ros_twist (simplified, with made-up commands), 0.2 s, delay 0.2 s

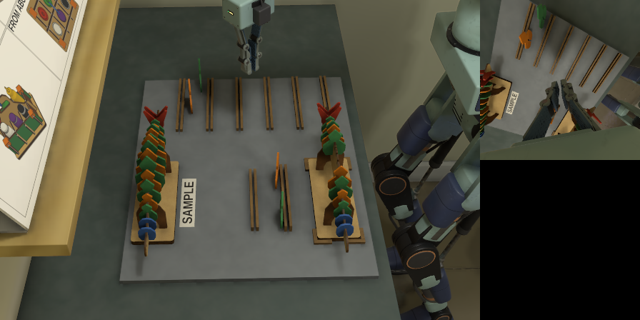R 539 -17 190, -2 0 -100, -81 -58 2, 8. Base. Camera 672 1150 1097, -6 -69 -72, -99 10 -1

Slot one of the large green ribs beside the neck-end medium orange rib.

twist: {linear: {x: 0.114, y: -0.160, z: -0.022}, angular: {x: 0.00, y: -0.01, z: -0.69}}
gripper: {position: 0.009}
cmd_vel: {linear: {x: 0.000, y: 0.000}, angular: {z: 0.00}}
